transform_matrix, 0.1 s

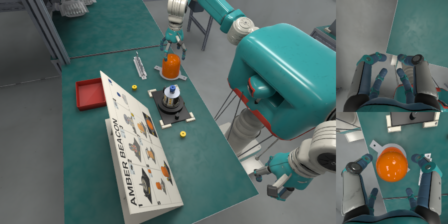R 368 -366 885, 0 0 -100, 55 -84 0, 106, tips 0 -60 124, 60 0 123, 0 60 123, -60 0 123. L 400 289 931, -1 1 -100, 81 -58 -1, 36, tips 0 25 123, 25 0 123, 0 -25 123, -25 0 123. Camera 733 271 1398, -30 -51 -81, -90 42 7
right matrix: 0.837 0.548 -0.001 0.368 0.548 -0.837 -0.001 -0.366 -0.002 0.001 -1.000 0.885; gripper: 0.106; thumb: 0.000 -0.060 0.124; index: 0.060 0.000 0.123; middle: 0.000 0.060 0.123; ring: -0.060 0.000 0.123
left matrix: 0.581 0.814 -0.007 0.400 0.814 -0.581 0.006 0.289 0.001 -0.009 -1.000 0.931; gripper: 0.036; thumb: 0.000 0.025 0.123; index: 0.025 0.000 0.123; middle: 0.000 -0.025 0.123; ring: -0.025 0.000 0.123

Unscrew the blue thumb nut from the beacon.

right matrix: 0.856 0.518 -0.002 0.368 0.518 -0.856 -0.002 -0.365 -0.003 0.000 -1.000 0.887; gripper: 0.103; thumb: 0.000 -0.056 0.123; index: 0.056 0.000 0.123; middle: 0.000 0.056 0.123; ring: -0.056 0.000 0.123
